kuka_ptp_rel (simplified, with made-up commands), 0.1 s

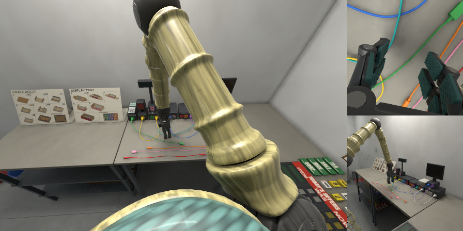R joints 130 -5 -6 115 17 -16 86, 652 -249 77, -1 -5 -100, -98 22 0, 59. Torso joints 727. Base. Head -27 42. Camera 125 -38 762, 66 -34 -67, -46 -89 0

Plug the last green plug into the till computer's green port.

PTP_REL {A1 0.22, A2 0.88, A3 -1.00, A4 1.92, A5 2.17, A6 1.23, A7 1.91}
